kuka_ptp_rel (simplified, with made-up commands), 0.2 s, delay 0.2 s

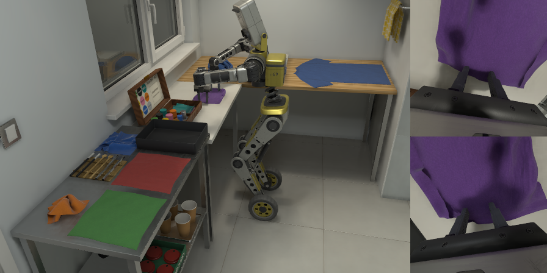R joints 84 61 -101 114 82 -75 -36, 389 -249 13, 0 3 -100, 100 0 0, 46. L joints 82 8 -98 86 83 -81 -11, 419 -27 13, 0 1 -100, -100 0 0, 44. Torso joints 359. Base. Camera -233 2149 959, 25 -84 -48, -96 -26 -5

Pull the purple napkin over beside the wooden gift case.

R: PTP_REL {A1 -0.08, A2 1.43, A3 0.11, A4 -0.31, A5 0.20, A6 0.09, A7 -1.78}
L: PTP_REL {A1 -0.03, A2 0.07, A3 0.06, A4 -0.10, A5 0.00, A6 0.13, A7 -0.27}
L: GRIP(46.7)
